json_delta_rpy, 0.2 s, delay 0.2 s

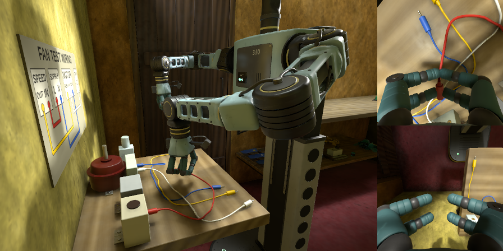R 359 -333 175, -6 0 -100, 0 100 0, 22, tips 19 -19 109, 19 19 109, -19 19 109, -19 -19 109. L 403 83 46, -5 4 -100, 65 76 0, 0, tips 19 5 109, 19 -7 109, -19 -11 107, -19 11 107. Base. Camera 576 640 376, -31 -91 -27, -94 33 -2

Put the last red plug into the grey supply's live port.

{"left": {"position": {"x": 22.3, "y": 12.5, "z": -9.1}, "rotation": {"roll": -0.1, "pitch": 0.2, "yaw": 9.3}}}
